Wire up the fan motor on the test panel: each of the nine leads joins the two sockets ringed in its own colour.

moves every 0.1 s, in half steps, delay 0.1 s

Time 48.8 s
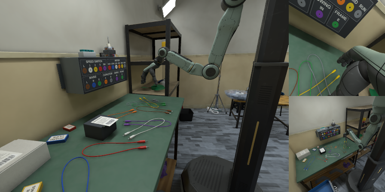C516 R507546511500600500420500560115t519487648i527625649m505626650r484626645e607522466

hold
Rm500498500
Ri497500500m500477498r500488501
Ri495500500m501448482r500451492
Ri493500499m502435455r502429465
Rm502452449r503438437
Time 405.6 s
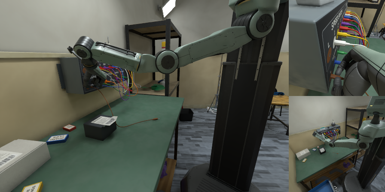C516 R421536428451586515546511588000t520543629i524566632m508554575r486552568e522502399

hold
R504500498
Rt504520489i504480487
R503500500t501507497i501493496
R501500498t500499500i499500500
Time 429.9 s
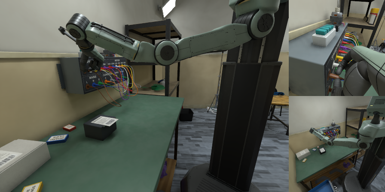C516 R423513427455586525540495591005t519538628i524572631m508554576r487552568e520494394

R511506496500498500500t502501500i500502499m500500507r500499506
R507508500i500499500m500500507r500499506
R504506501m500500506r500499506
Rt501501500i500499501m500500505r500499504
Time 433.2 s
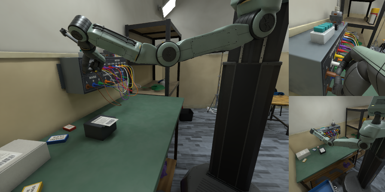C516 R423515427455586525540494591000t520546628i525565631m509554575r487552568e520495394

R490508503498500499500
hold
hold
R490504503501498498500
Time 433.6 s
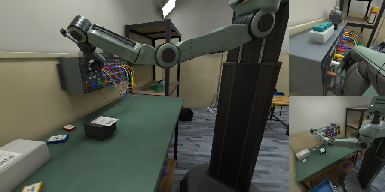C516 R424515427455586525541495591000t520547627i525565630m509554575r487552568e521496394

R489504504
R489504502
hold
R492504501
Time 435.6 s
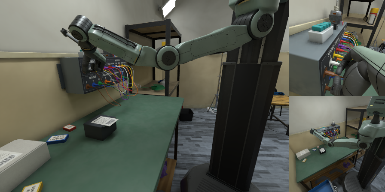C516 R426514426456586525540494591000t523542628i524570630m509551584r487550575e522499393

R536492489497484508500t500499500i500501500m499501505
R532502494497482510500i500499500
R534502498499478512500m500501503
R537500498499476512500
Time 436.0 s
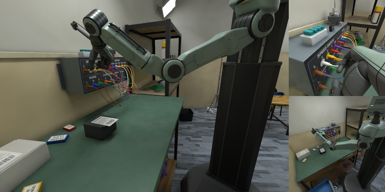C516 R434511423449584518530498595008t523537629i524576630m508552588r487548579e528514393

R544500498500476513500
R549502502502474514500
R554504506503474515500
R558510509503474515500
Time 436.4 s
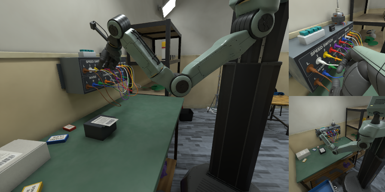C516 R443511422438578507511500599007t523538628i524576631m508553590r487548579e538530396

R563516513505472516500
R566526515504470518500
R566534515501468518500
R569534515499468517500
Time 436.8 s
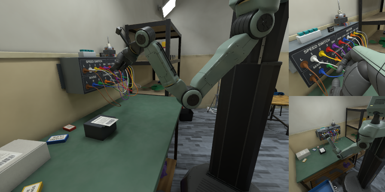C516 R456514424428570495489497599007t523538628i524576631m508553590r487548579e554547402

R572530515501470518500
R572526515502470517500
R569524515503472515500
R559520512502476514500
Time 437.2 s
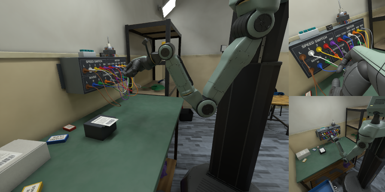C516 R471520427423560477467493594007t523538628i524576631m508553590r487548579e578562410

R545514507500482510500
R524508505498490506500
R506504502
hold
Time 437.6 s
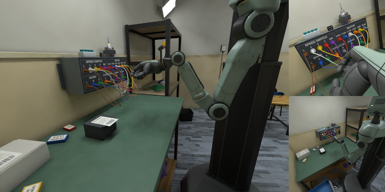C516 R481523428422554467455489589007t523538628i524576631m508553590r487548579e594567412

hold
hold
hold
hold
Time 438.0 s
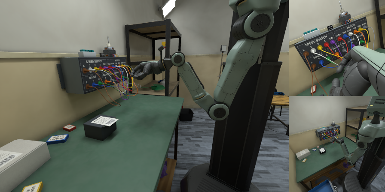C516 R481523428422553467455489588007t523538628i524576631m508553590r487548579e594567412

hold
hold
hold
hold
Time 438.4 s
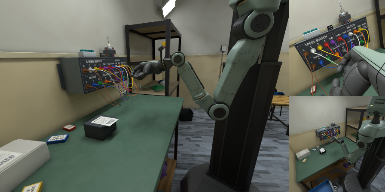C516 R481523428422554467455489589007t523538628i524576631m508553590r487548579e594567412

hold
hold
hold
hold
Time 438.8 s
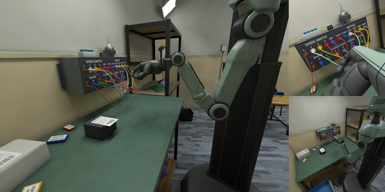C516 R481523428422554467455489589007t523538628i524576631m508553590r487548579e594567412

done
